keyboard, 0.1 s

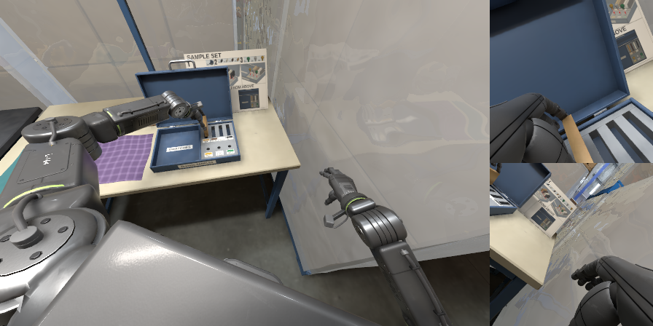R 262 476 252, 1 92 39, -1 -39 92, 81, tips 13 -10 103, 18 89 104, 3 90 105, -11 90 102, -24 88 86. L -188 491 600, 36 93 5, 17 -1 -99, 55, tips 13 7 104, 13 -83 105, 5 -38 52, -9 -36 47, -18 -35 43. Base. Head 19 53. Camera 1413, 0 80 59, 100 0 0

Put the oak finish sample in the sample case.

L> x15
